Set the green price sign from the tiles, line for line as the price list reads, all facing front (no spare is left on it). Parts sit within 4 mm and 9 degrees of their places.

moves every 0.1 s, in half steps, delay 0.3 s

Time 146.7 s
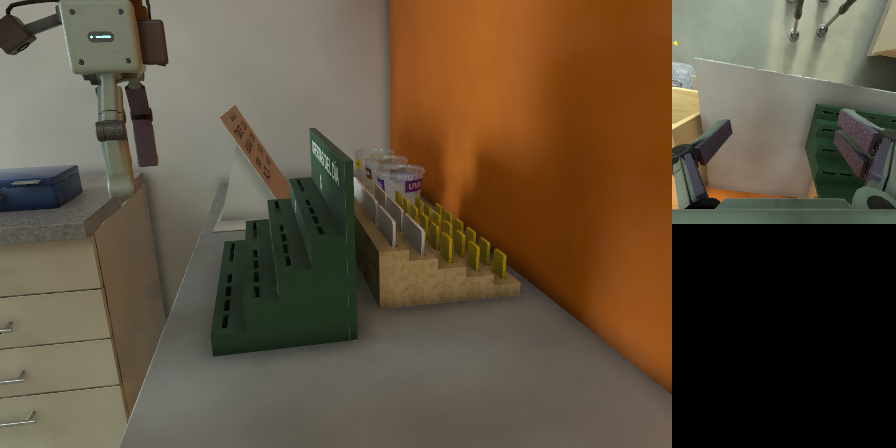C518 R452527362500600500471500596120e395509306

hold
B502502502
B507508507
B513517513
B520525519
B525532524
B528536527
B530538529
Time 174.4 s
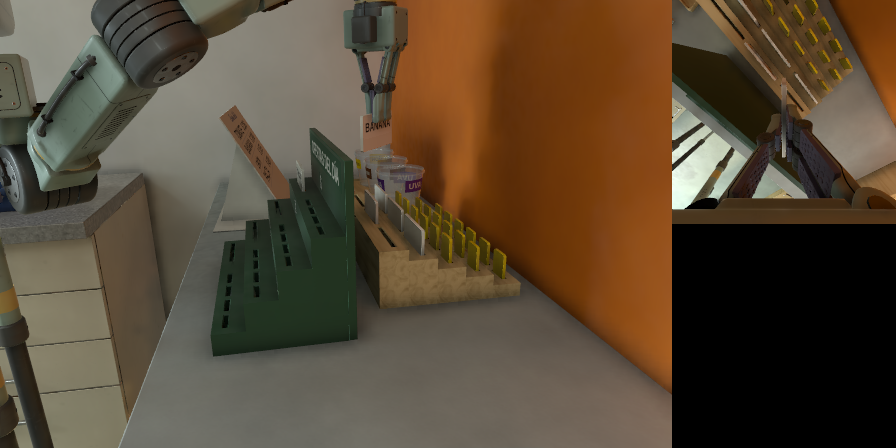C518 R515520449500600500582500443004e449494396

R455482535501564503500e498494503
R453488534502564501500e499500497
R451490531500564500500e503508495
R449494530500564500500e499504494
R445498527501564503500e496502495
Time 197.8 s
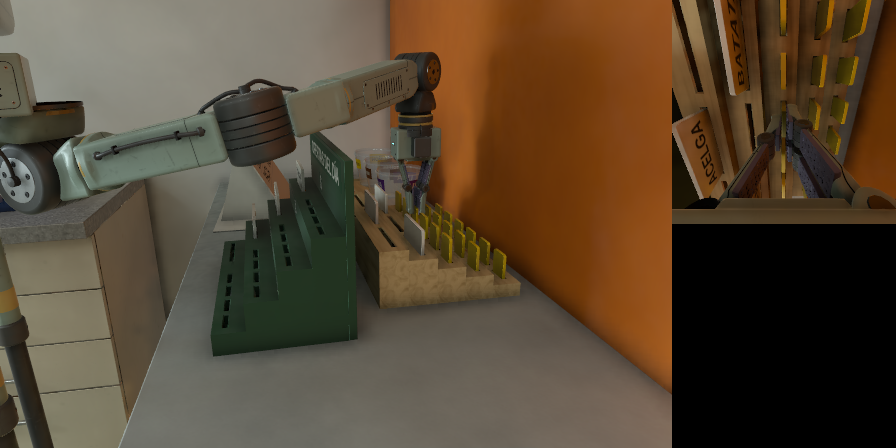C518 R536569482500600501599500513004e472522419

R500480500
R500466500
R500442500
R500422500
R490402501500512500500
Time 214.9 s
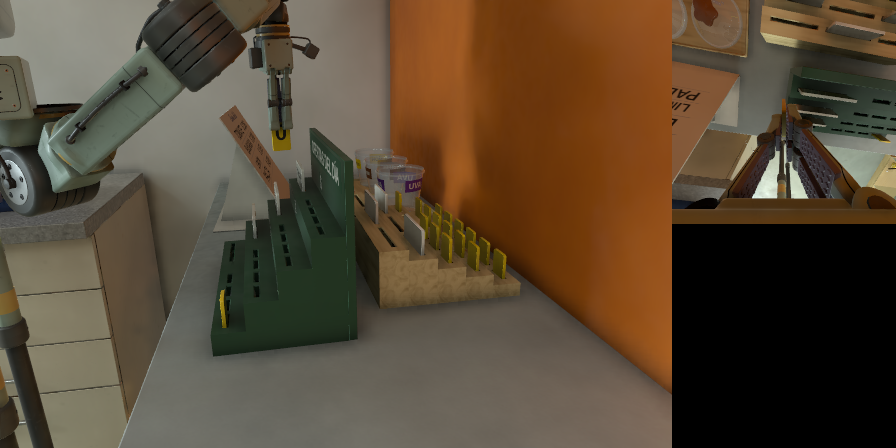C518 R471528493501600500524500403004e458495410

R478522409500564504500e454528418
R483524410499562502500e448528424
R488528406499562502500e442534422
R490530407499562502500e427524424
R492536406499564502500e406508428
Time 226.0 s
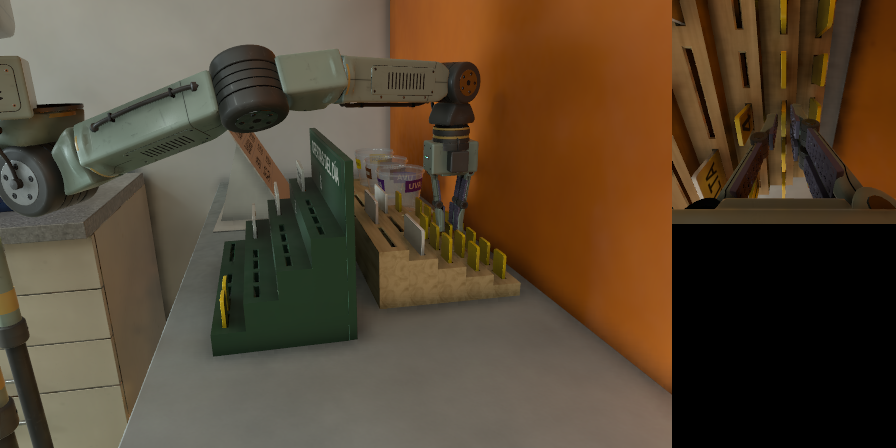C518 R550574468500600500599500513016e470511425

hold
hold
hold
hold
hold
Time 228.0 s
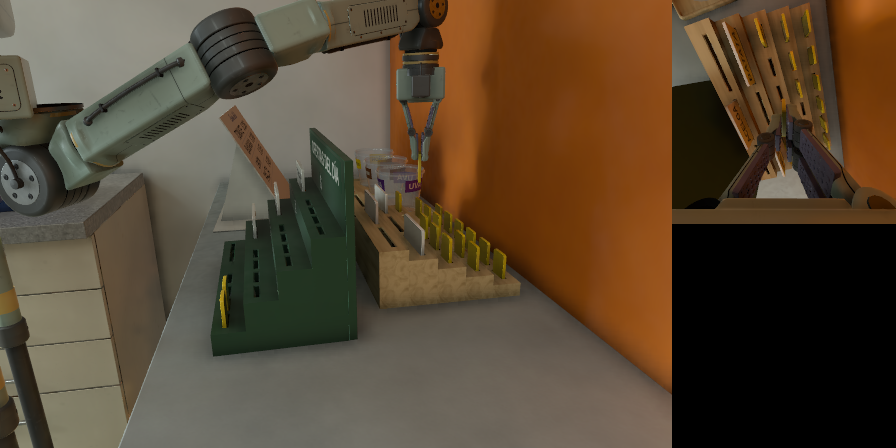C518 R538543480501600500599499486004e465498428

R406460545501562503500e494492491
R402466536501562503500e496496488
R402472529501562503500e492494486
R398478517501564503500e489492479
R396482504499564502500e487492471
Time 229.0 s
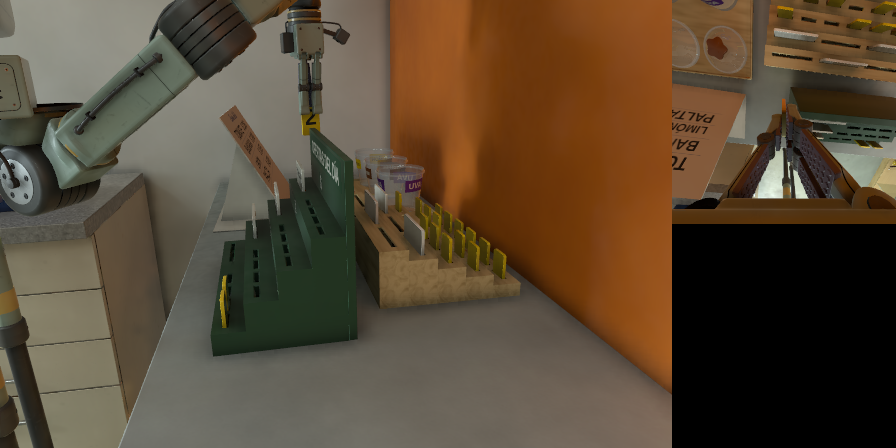C518 R484522500501600500520500402004e459492419

R439530416500564504500e446500408
R452536410500564504500e449520407
R460542405501562503500e453540408
R469546401499562502500e440538407
R474548397499562502500
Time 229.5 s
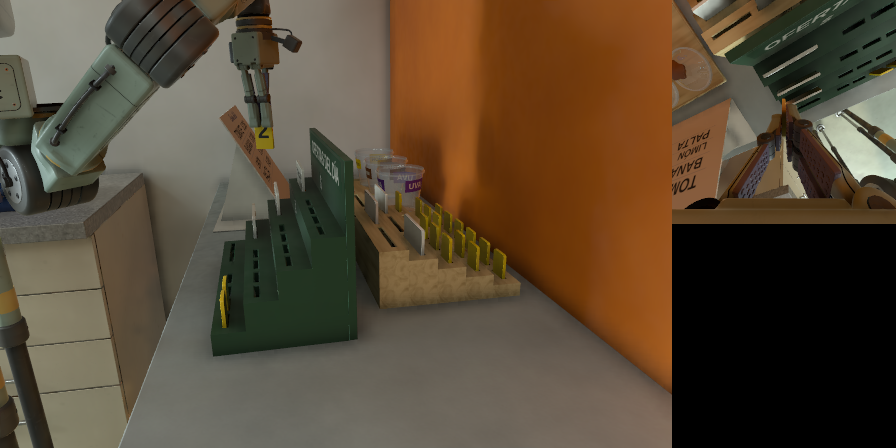C518 R464526482501600500462501407004e450493397

R482552392501562503500e396524410
R487558391501562503500e384524417
R492562394499558502500
R495564398499554502500
R500564413499540502500
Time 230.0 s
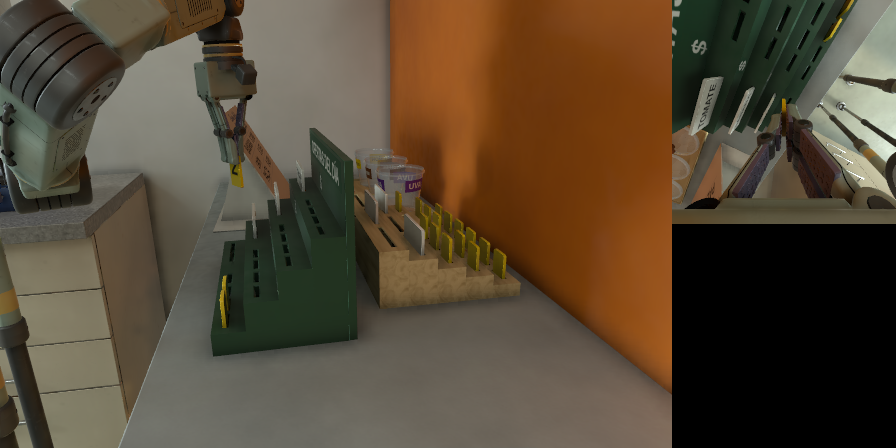C518 R456539455501600501417501444004e430502372

R504564429497524501500
R504558455498510499500
R502554478
R501550491
R501544498
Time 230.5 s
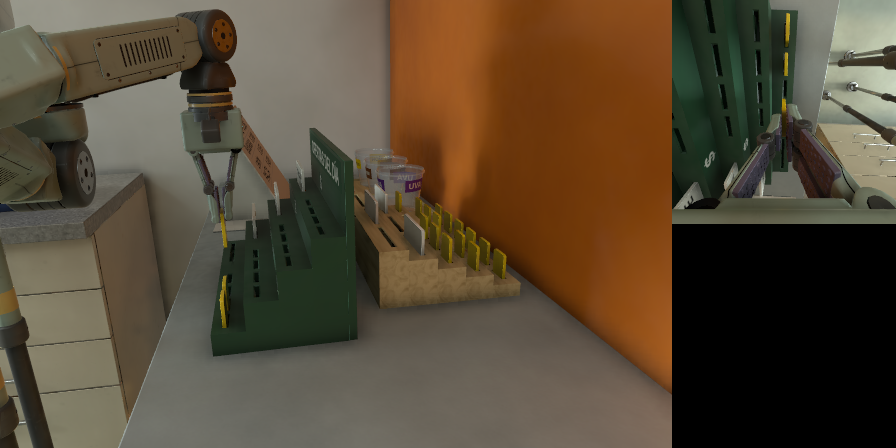C518 R455556430500600500402500483004e405513357

R500534500500500500500
R500522500
R500510500
hold
R500500500
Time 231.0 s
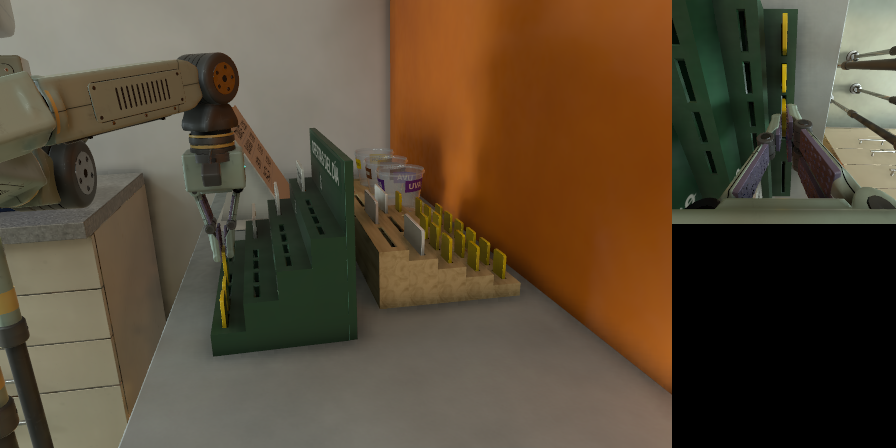C518 R455569427500600500401500484004e403519355

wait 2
R499502502
R499506502
R499510502e504512498
R500510500
R500510500
R500510500
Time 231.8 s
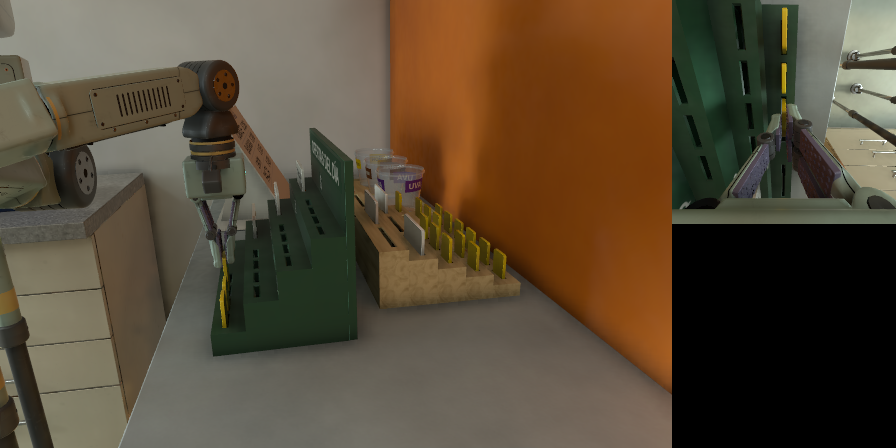C518 R455571428500600500401500484004e403520355

R500512500
R500512500
R500512500
R500512500
R500510500
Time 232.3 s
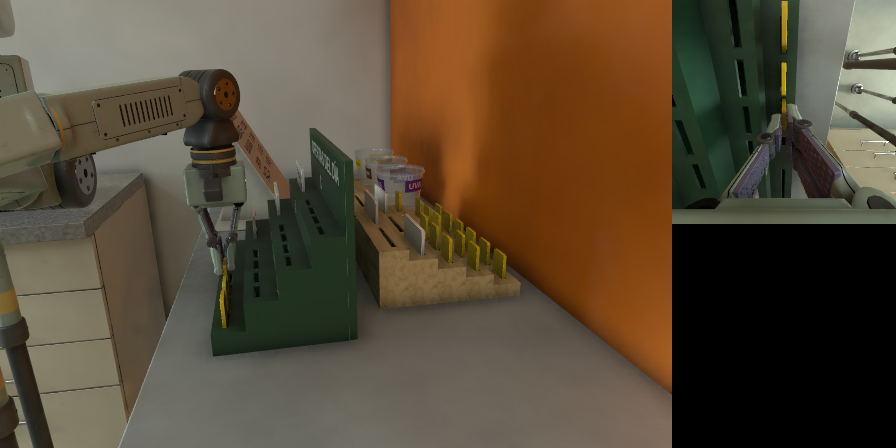C518 R455574428500600500401500484004e403523354

R500510500
R500500500
hold
hold
hold
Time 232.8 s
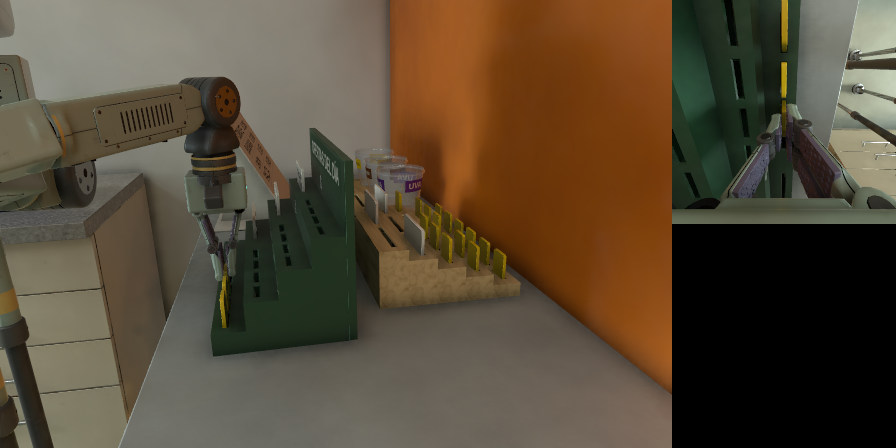C518 R455576428500600500401500484004e403523354

hold
hold
R500500500500500500510
hold
hold
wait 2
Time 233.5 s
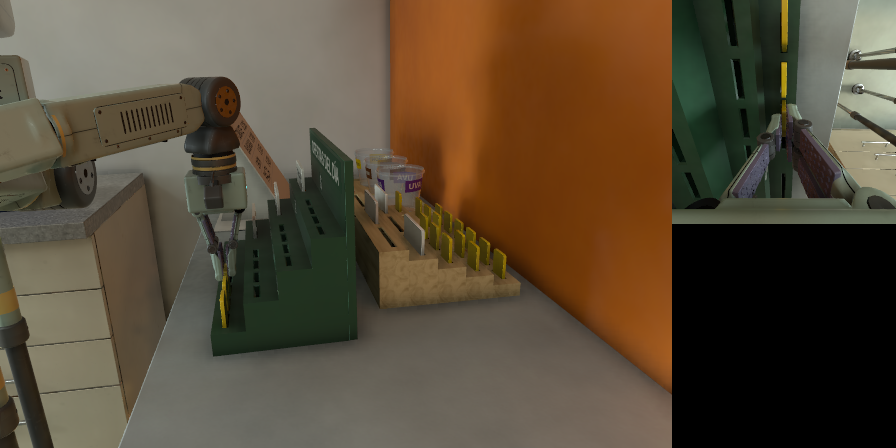C518 R455576428500600500401500484004e403523354

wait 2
R500496500
R500488500
R500474500
R502454501500496500500
R507432507500486500500
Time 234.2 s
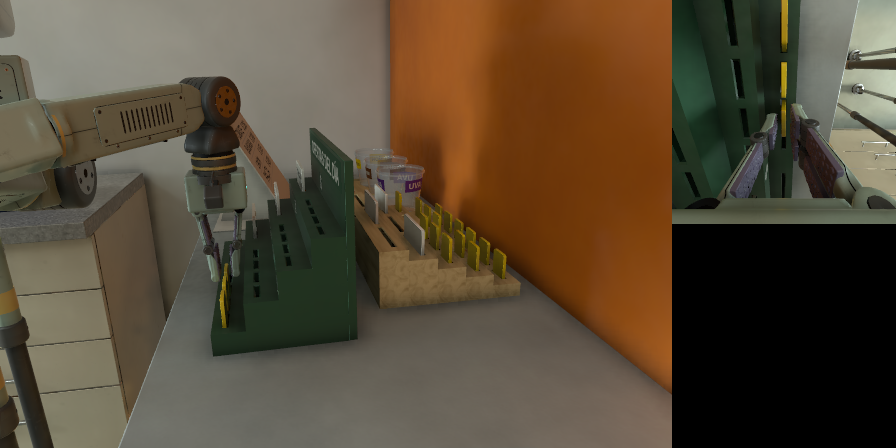C518 R455575428500600500401500484016e403523354

R514418511500470500500
R523410519499452502500e534450521
R532410524499440502500e543444529
R537416528500438500500e558468528
R542424528500436500500
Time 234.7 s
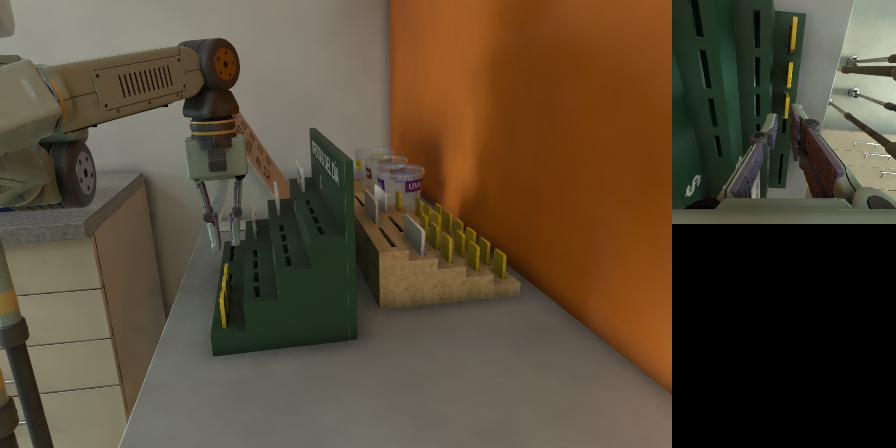C518 R456563428500600500403501477016e405517356

R545428530500434500500e565476535
R547436531500436500500e550460540
R551440532500436500500e556470542
R556448532500434500500
R560456532500436500500e565490547
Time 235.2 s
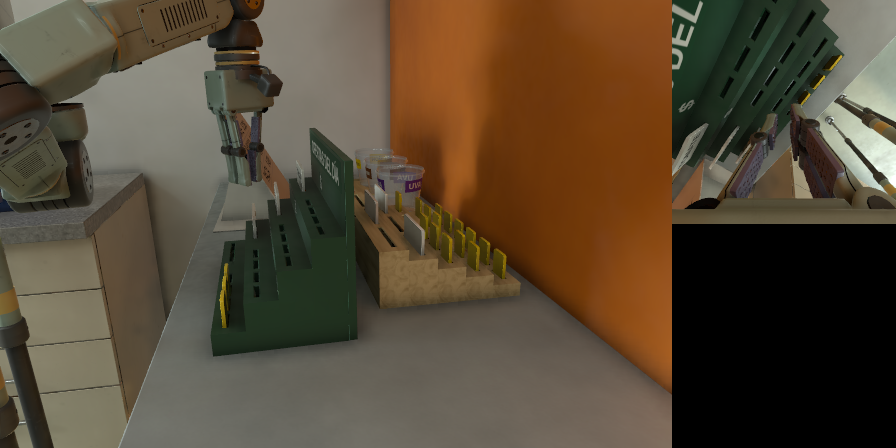C518 R466539436500600500434500425016e420508364

R563462532498436499500e557486549
R564466533499436497500e551484550
R567476532501438498500e552494549
R572486532500436500500e557504552
R572498532500436500500e553506551
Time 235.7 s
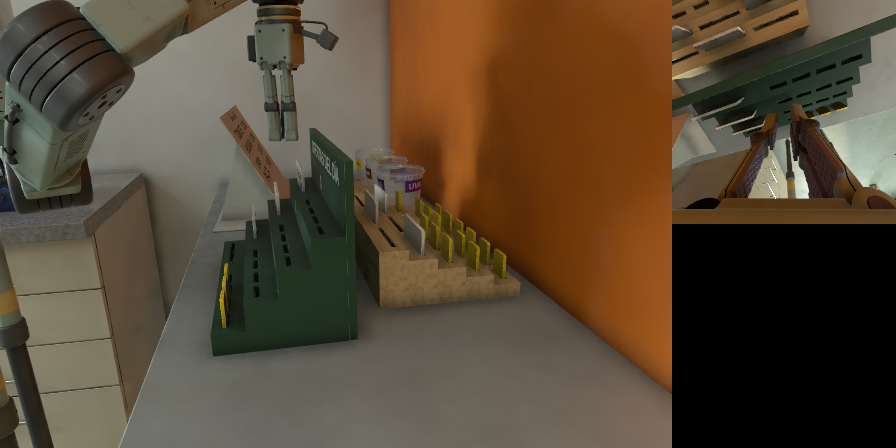C518 R482525444499600500488500401016e437502377

R572508532499438497500e545506549
R573514531499436497500e542510547
R572524528501436498500e532502543
R572536528501436498500e530504539
R571544525499436497500
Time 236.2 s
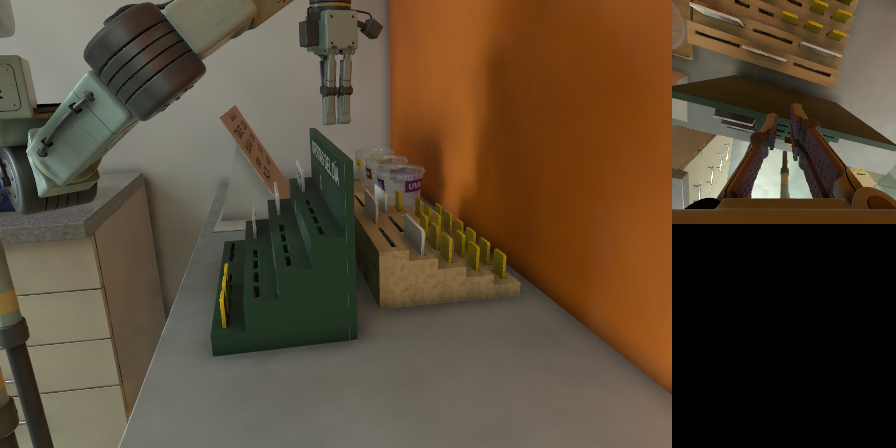C518 R500522453499600500546500411016e451502391

R570552524499436497500
R565560524501436498500e533534534
R564570523501436498500e525522532
R561576519501436498500e524526529
R556580516501440498500
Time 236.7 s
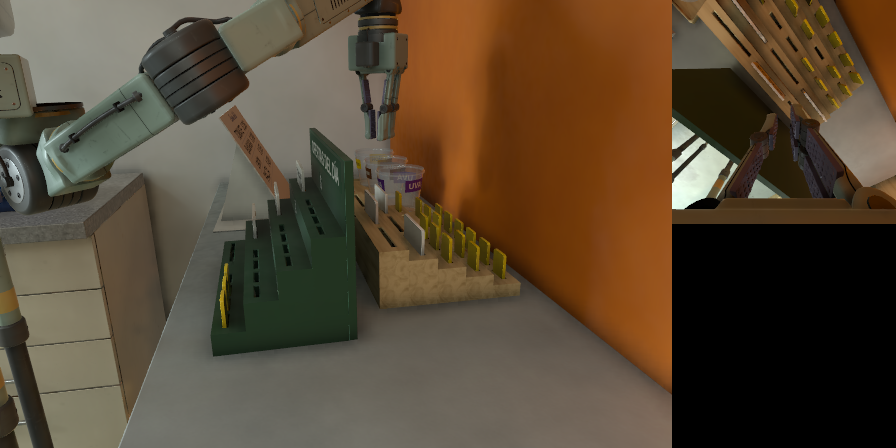C518 R519531460499600499588500452016e460506403

R550582514501450498500
R540574511499468497500
R528558508499484497500
R516542505
R506532501
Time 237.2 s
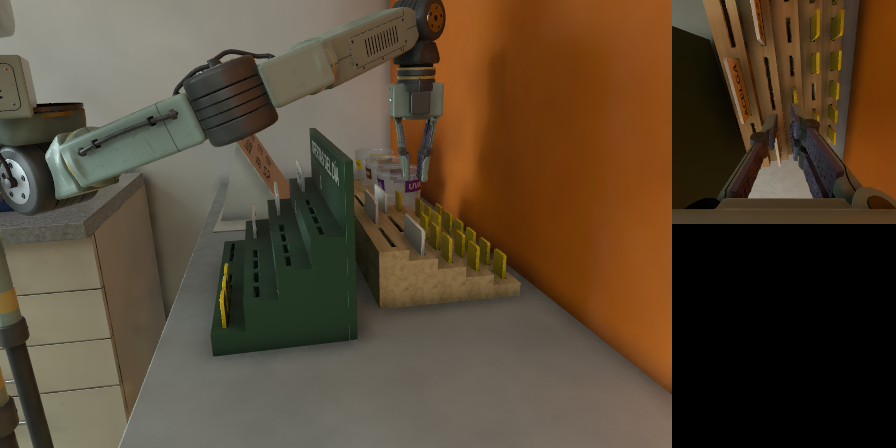C518 R534550465499600500600501506016e467515411

R502524501
hold
R500504500500500500500
hold
hold
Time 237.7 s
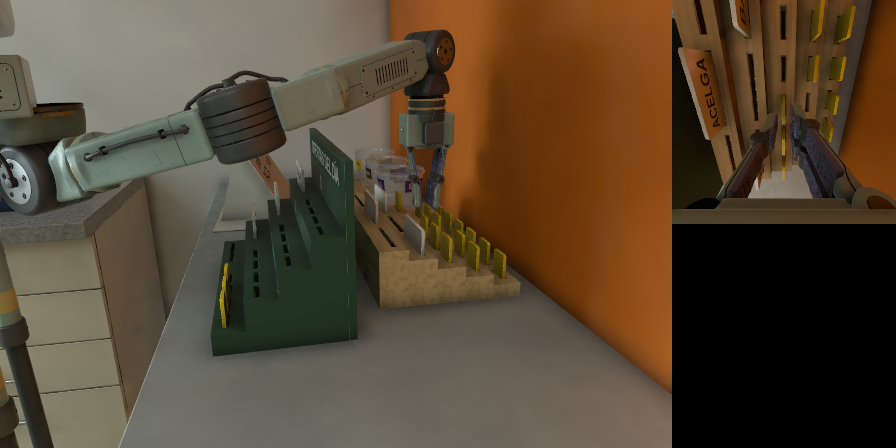C518 R539562467500600500599500513016e470520412

R500510500
R498520499
R498526499
R500524500
R500520500
R500516500
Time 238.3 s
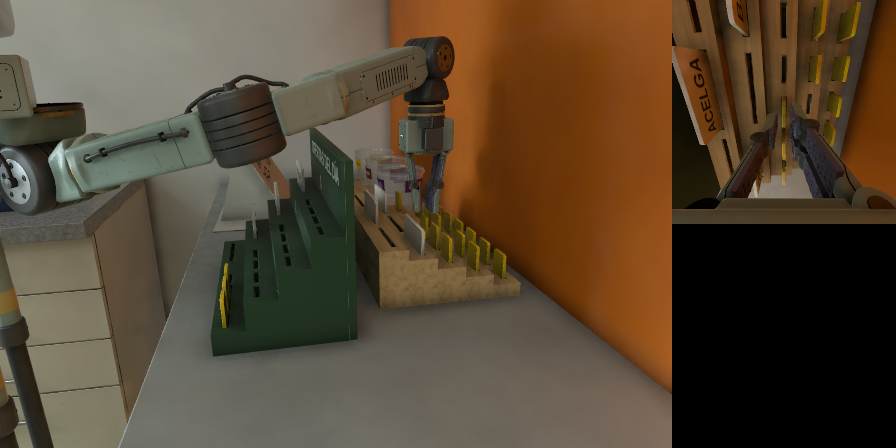C518 R538564467500600500599500513016e470521411

hold
R500502500
hold
hold
R500500500500498500484
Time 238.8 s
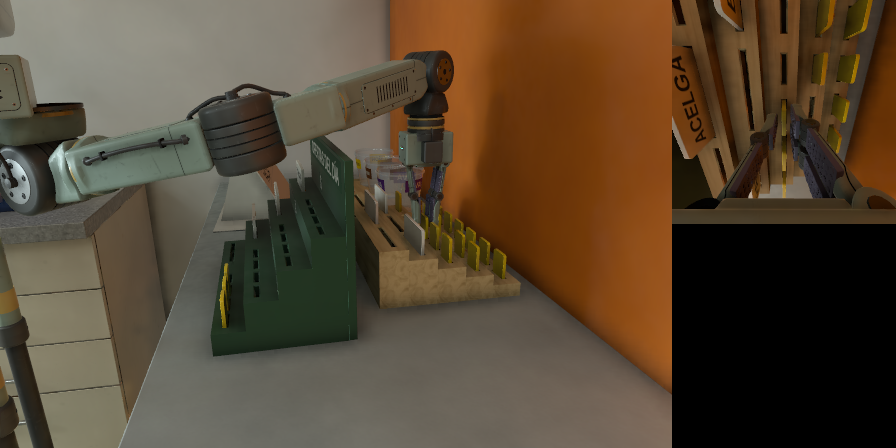C518 R538569467500600500599500513016e470524410

hold
hold
hold
hold
hold
hold
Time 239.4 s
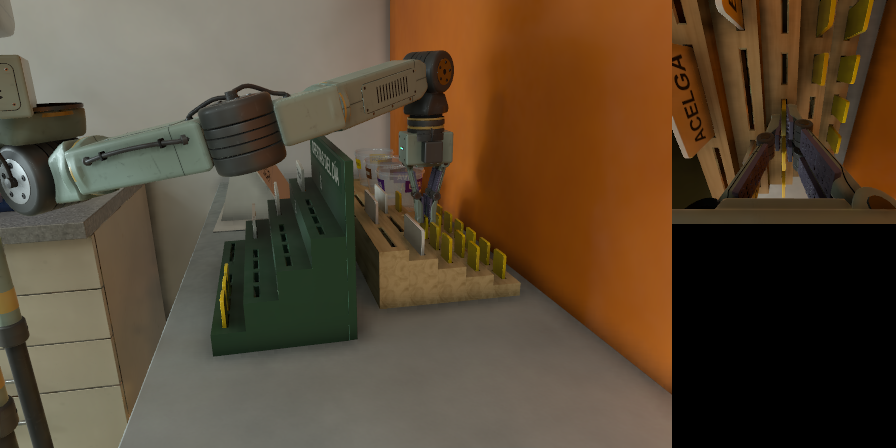C518 R538569467500600500599500514005e470524410

hold
hold
R500496500
R500486500
R499470502
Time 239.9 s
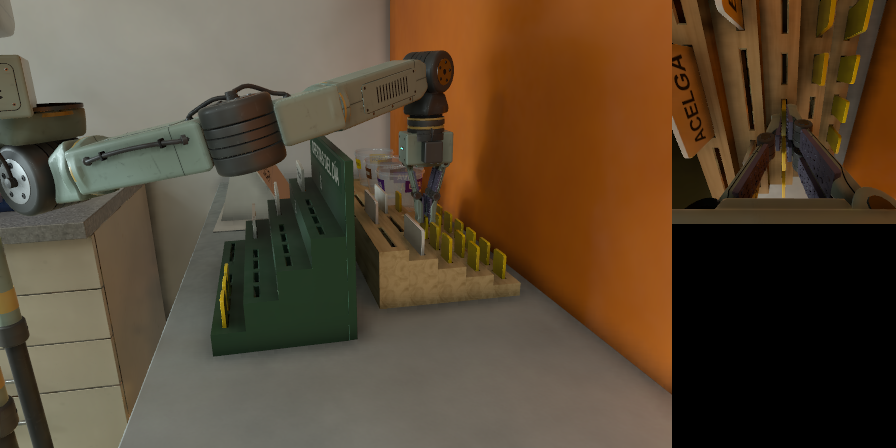C518 R538569467500600500599500514004e470524410

R500450500
R500432500
R498430503
R493446512
R480456532500514500500
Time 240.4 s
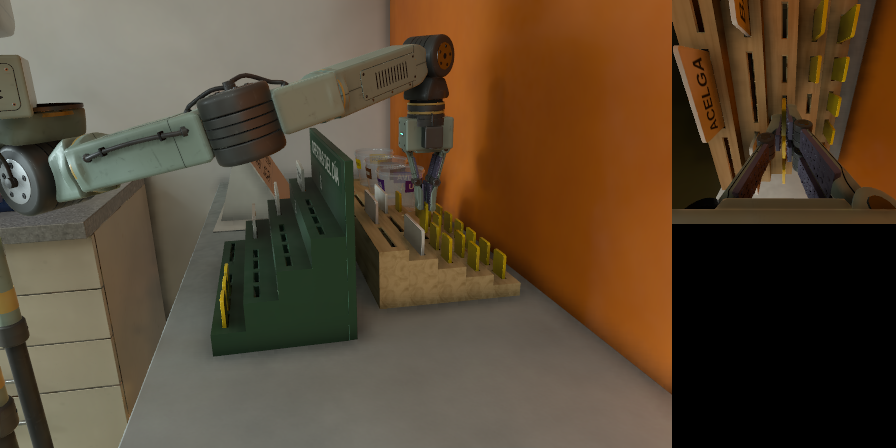C518 R538563467500600500599500514004e469521411

R459454562500538500500
R442452582500554500500
R433458586500560500500
R433468578500562500500
R433474571501562503500
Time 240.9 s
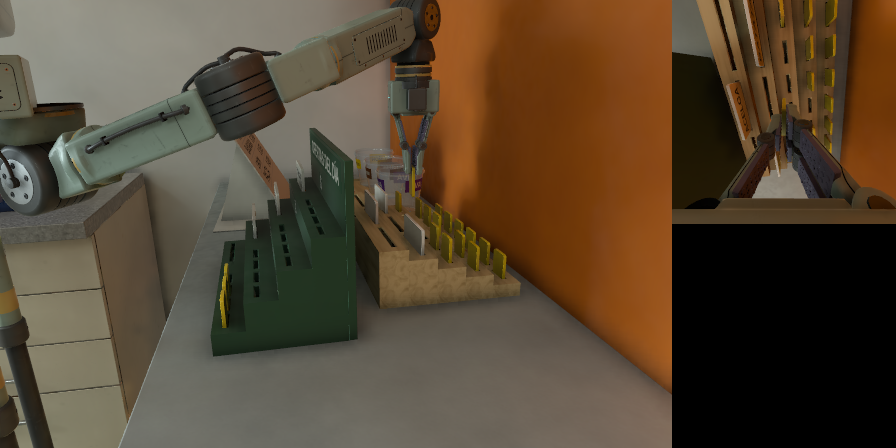C518 R532546476500600500600500495004e469513416

R429476566501562503500
R426478563502562501500
R425480553500562500500
R421484545502564501500
R419486532502562501500
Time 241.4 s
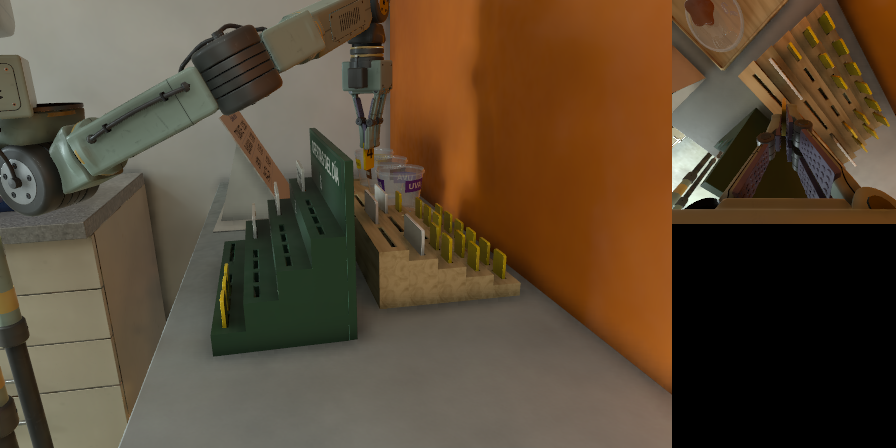C518 R513538496500600499581499442004e467504423

R416490519502562501500e488484488
R412494505500562500500e491496476
R412498486499562502500e494504468
R418500468501564503500e489506453
R425506454501564503500e480500441
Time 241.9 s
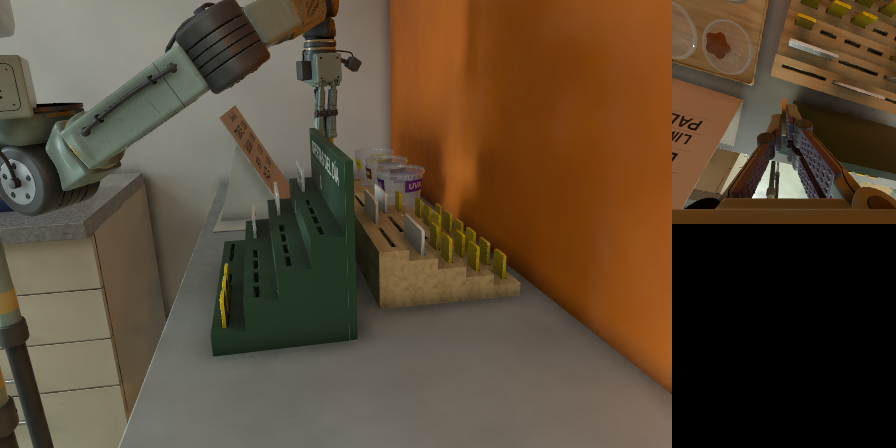C518 R491534506501600500536500407004e463497423

R435510441501562503500e482510435
R442514431499562502500e474510428
R450518425499562502500e461502422
R457518422499562502500e450498417
R461520415501564503500e457520417
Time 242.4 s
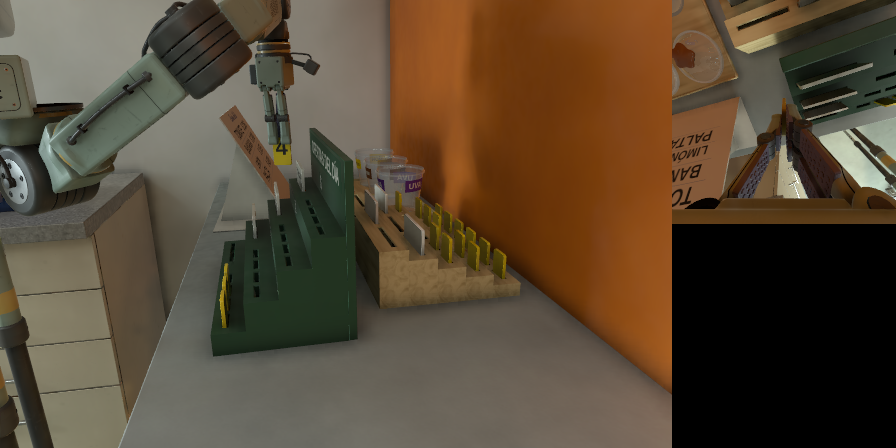C518 R470536495501600501479501402004e459498410

R466524411501564503500e452528414
R471528407499562502500e434520412
R474530402499562502500e417514414
R477534401499562502500e409518416
R480542399499562502500e390510420
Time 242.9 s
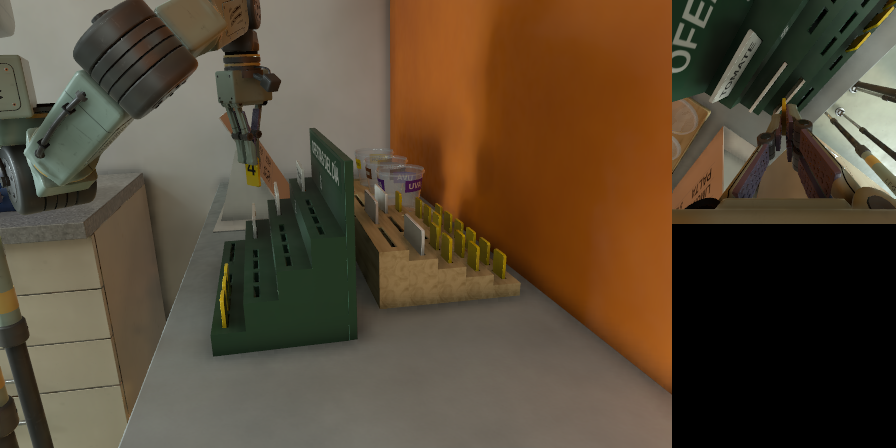C518 R460541475501600501433501426004e448501388

R486548404499554502500e391512433
R490552417500540500500
R494556437500524500500
R498556466
R499550486497502501500
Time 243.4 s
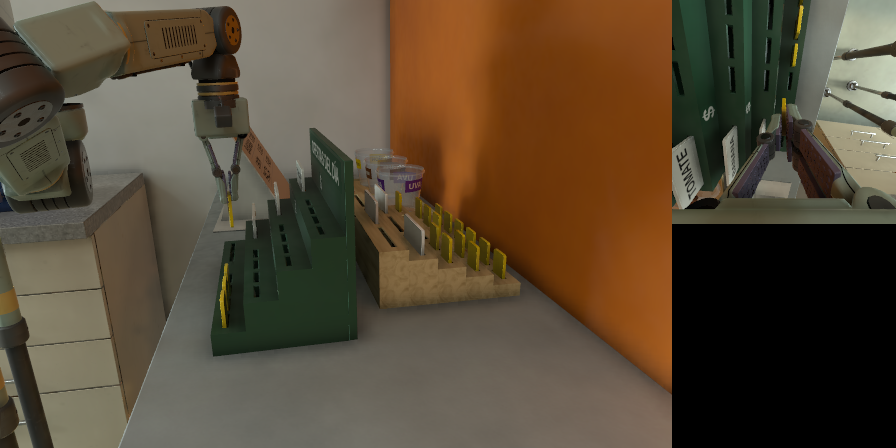C518 R454553447500600500403500477004e422505366

R500548496
R500538500
R500528500
R500516500
hold
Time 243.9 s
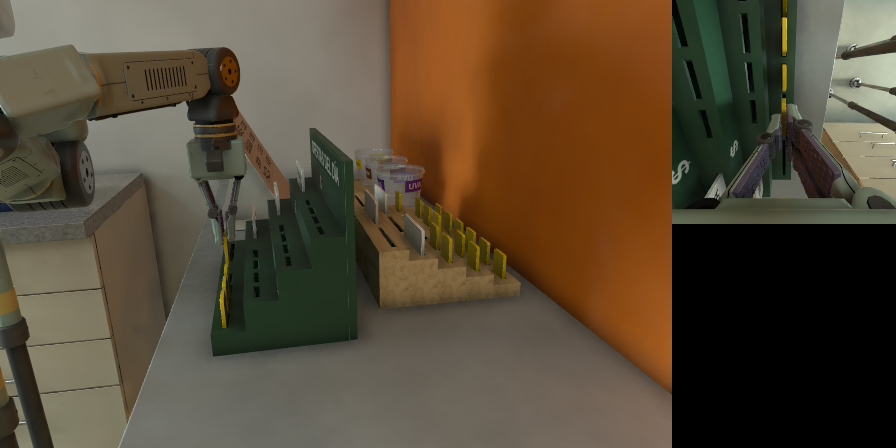C518 R453567440499600500401499484004e413512360

hold
hold
R500500500
R499504502501500498500
R499508502
R499510502
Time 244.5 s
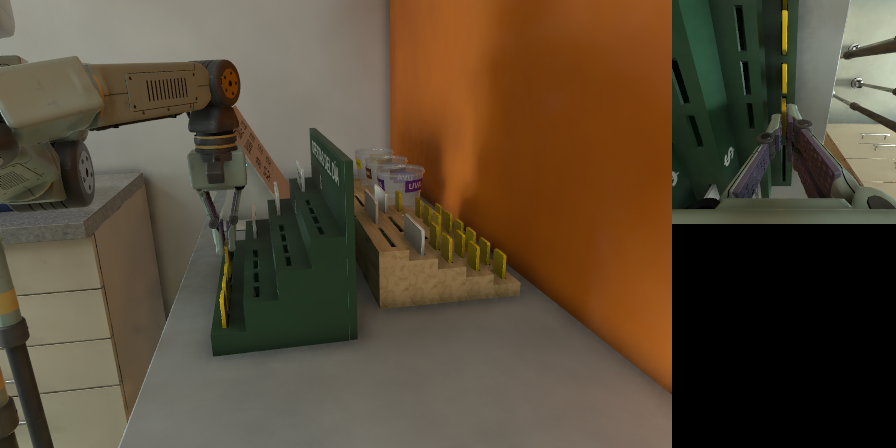C518 R453570440500600500401500484004e413514359

R502510501
R502510501
R500512500
R500512500
R500510500
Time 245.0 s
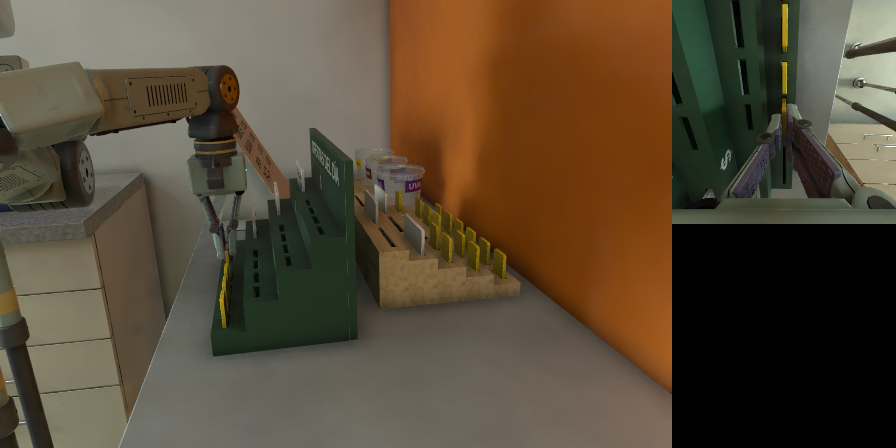C518 R453572440500600500401500484004e413515359

R500510500
R500512500
R500512500e504512498
R500500500
hold
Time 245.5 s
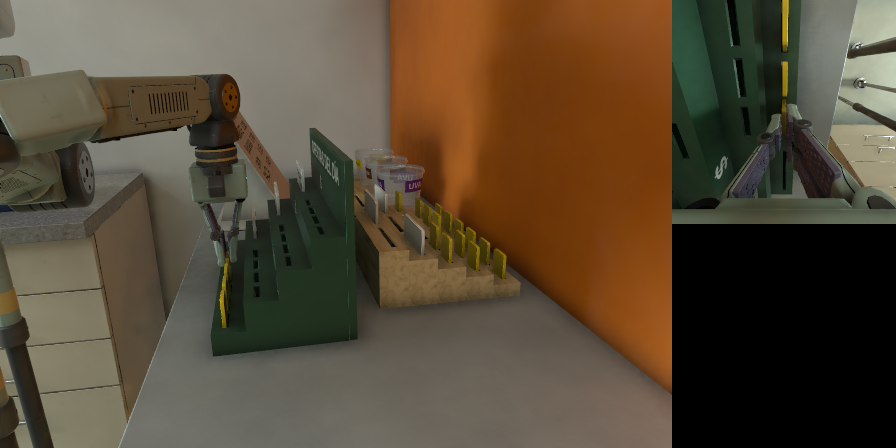C518 R453575440500600500401500484004e414516359

hold
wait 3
R500500500500500500510
hold
hold
hold
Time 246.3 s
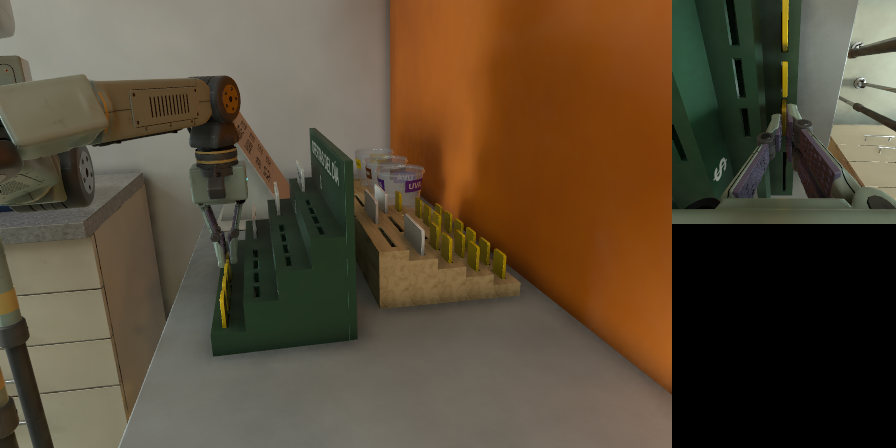C518 R453575440500600500401500484004e414517358

hold
R500498500
R500496500
R500484500
R500468500
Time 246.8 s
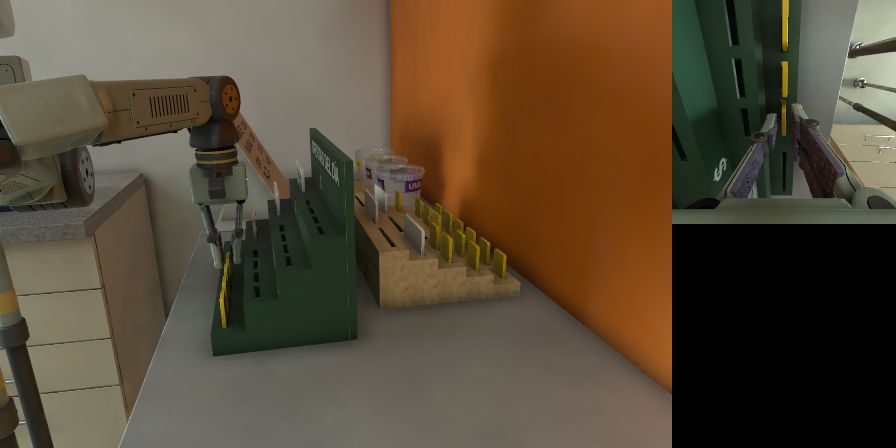C518 R453575440500600500401500484016e414517358

R504452500500494500500
R514436504500482500500
R524426507500464500500
R530420509499448502500
R534424509499440502500
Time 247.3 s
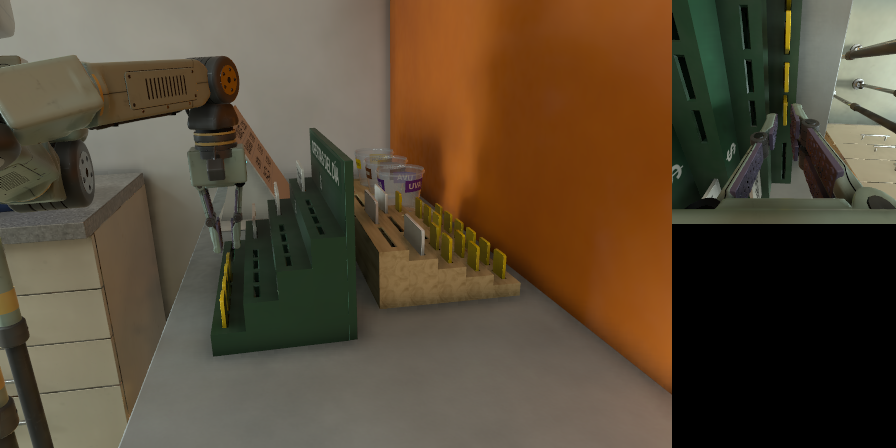C518 R454569440501600500402501482016e413514359

R537426509500436500500
R540432508500436500500e530474523
R541436506500436500500e530472528
R543438506498436499500e537482528
R547444508500436500500e532476529
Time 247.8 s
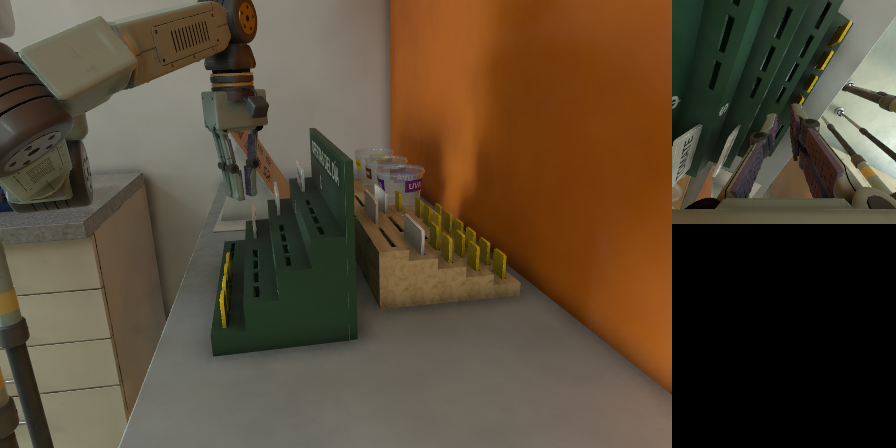C518 R462546442500600501423501436016e423511364

R550448507500436500500e532478532
R548452506498438499500e533484530
R553456505499438497500e529480532
R558462505501438498500e534488533
R559470503500438500500e537492535
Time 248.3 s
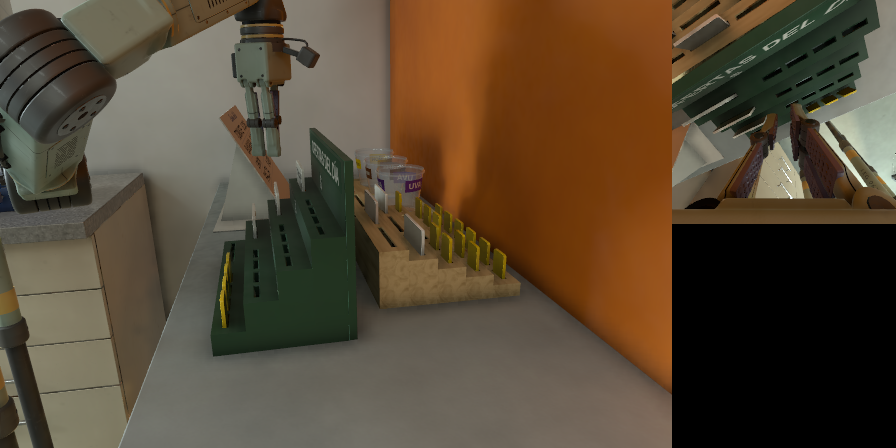C518 R475531444500600501473500404016e432505372

R563476504498436499500e533488534
R566484503499436497500e534496533
R567492502501438498500e537504532
R570506501500438500500e535508531
R568518500499438497500e533512527
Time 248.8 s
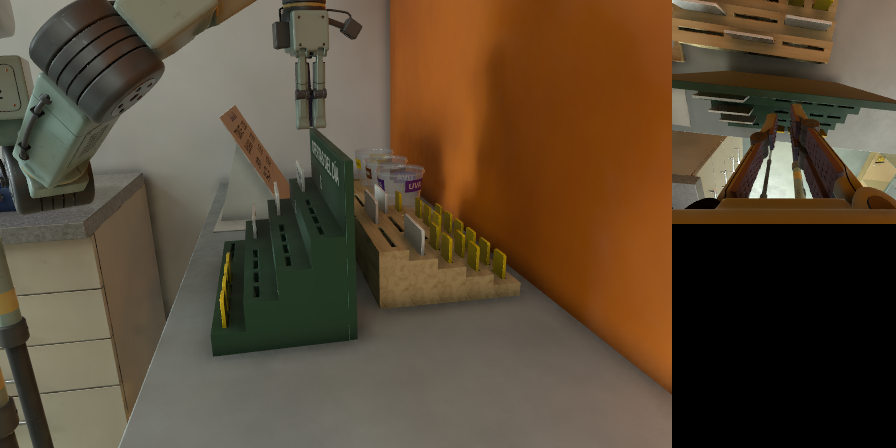C518 R491521445499600500531500405016e441501381

R567530499499436497500e523506524
R563538497499436497500e519506519
R561546496499436497500e524520515
R559554496501436498500e520522510
R554564496501438498500e516520508
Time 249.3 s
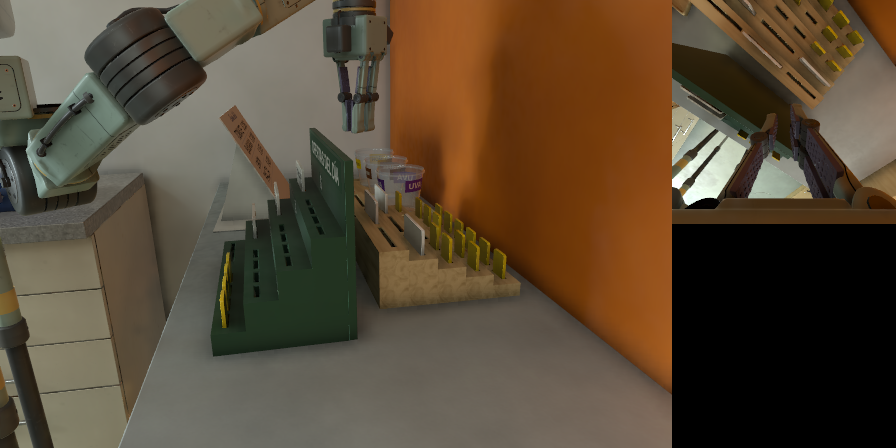C518 R509525445499600500579501438016e450503389

R551570494501438498500e518530504
R545576492499440497500
R539578494499448497500
R531568496500466500500e506522499
R522554495e500504500
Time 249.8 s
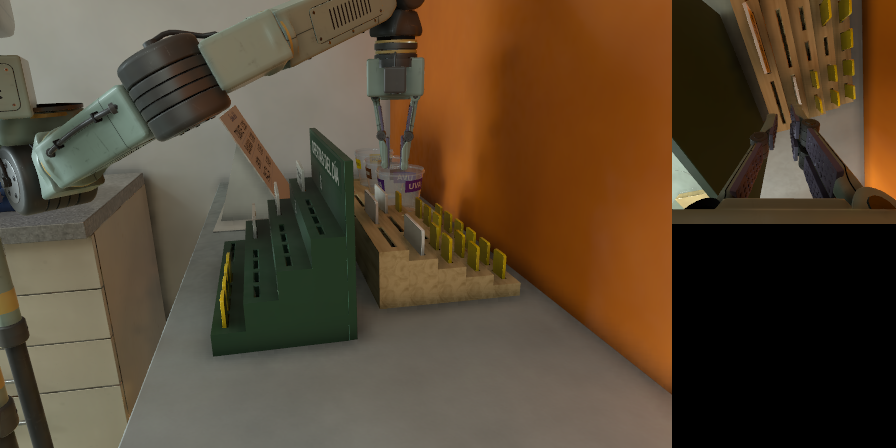C518 R524541444499600500600501492016e455509392

R512536496499498497500
R506528499
R500520500
R500510500500500500500
hold
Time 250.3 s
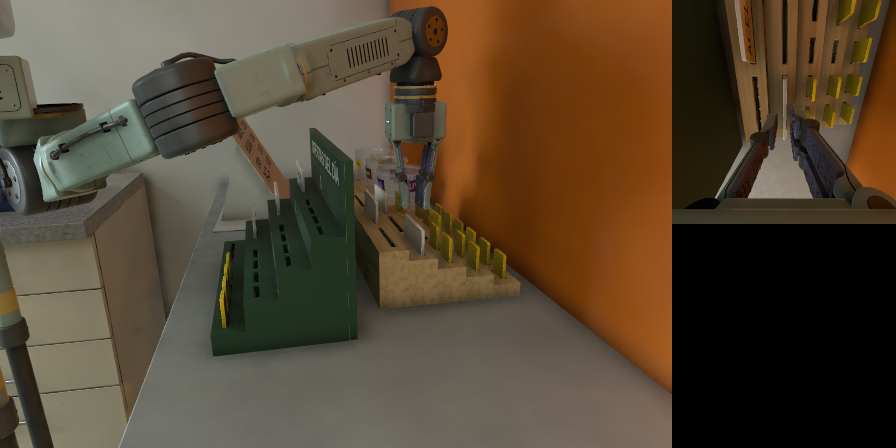C518 R530556443500600500599500513016e458514393

hold
R500502500
R500510500
R500520500
R500526500
R500524500
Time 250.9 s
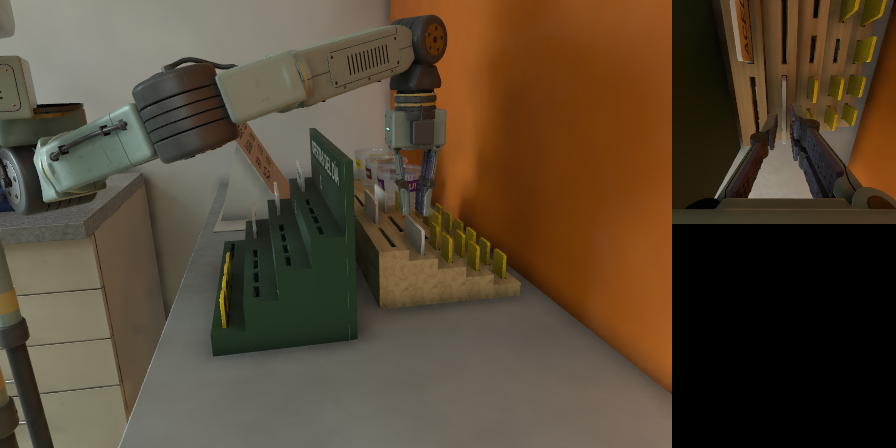C518 R530558443500600500599500513016e458516392

R500520500
R500514500
R500508500
hold
hold
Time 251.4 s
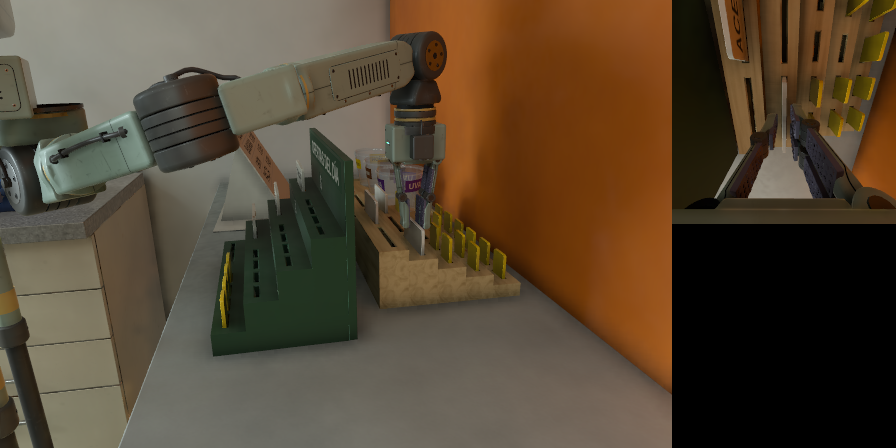C518 R530563443500600500599500513016e458518391

hold
R500500500500500500484
hold
hold
hold
hold
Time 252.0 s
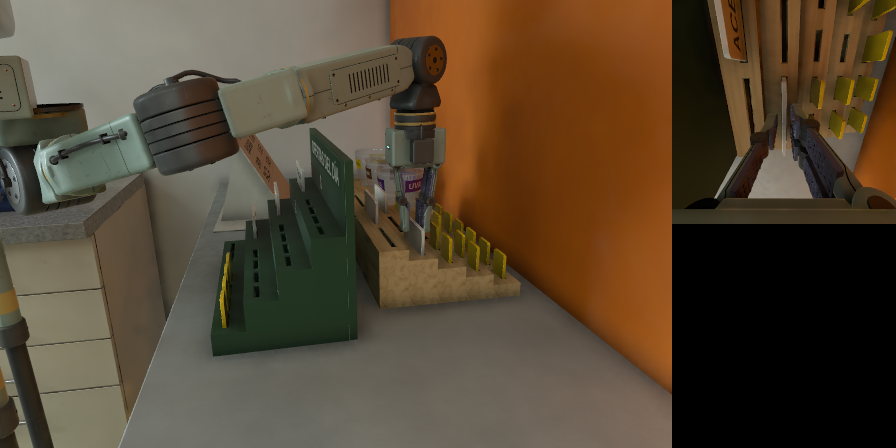C518 R530565443500600500599500513015e458519390

hold
hold
hold
R500498500
R500496500
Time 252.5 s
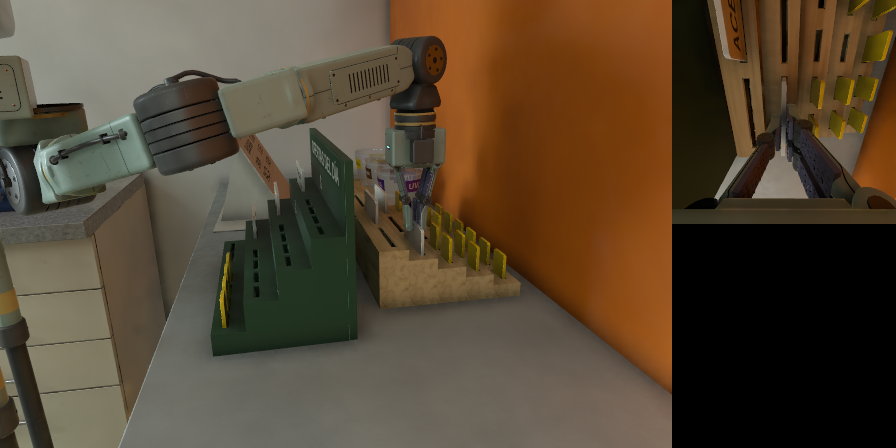C518 R530565443500600500599500513004e458519390

R500486500
R500470500
R500450500
R500432500
R497414505500508500500
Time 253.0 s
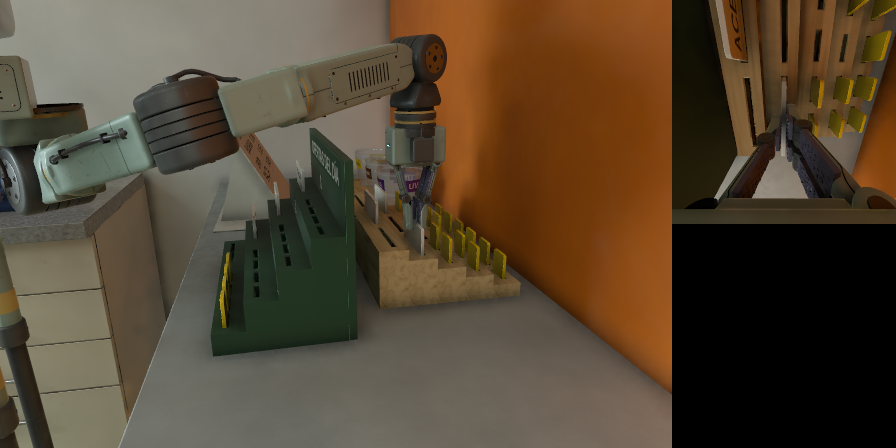C518 R530563443500600500599500513004e458518391

R492402514500524500500
R483398524500540500500
R472408534500552500500
R464416539500560500500
R458428542500562500500
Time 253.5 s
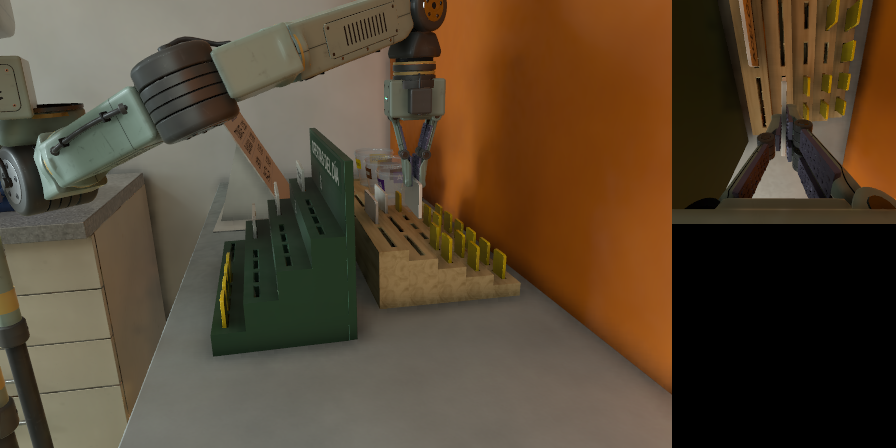C518 R529543444500600500600500505004e457508395

R450438542502562501500
R444448541501562503500
R441456539501562503500e482470506
R436462538500562500500e484480499
R434470535500562500500e482482496
